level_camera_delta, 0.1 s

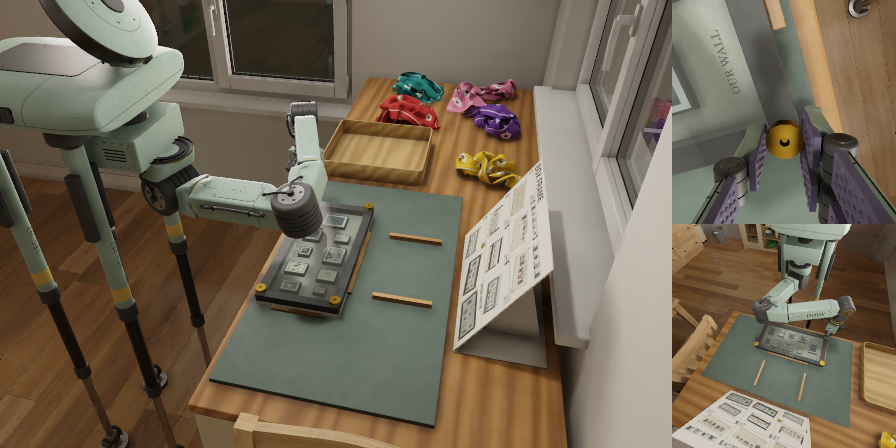R -92 854 1316, 0 100 0, -86 0 52, 23. Base. Camera 922, -1 59 81, 100 2 0

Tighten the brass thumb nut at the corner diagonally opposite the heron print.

R499500500500558500490
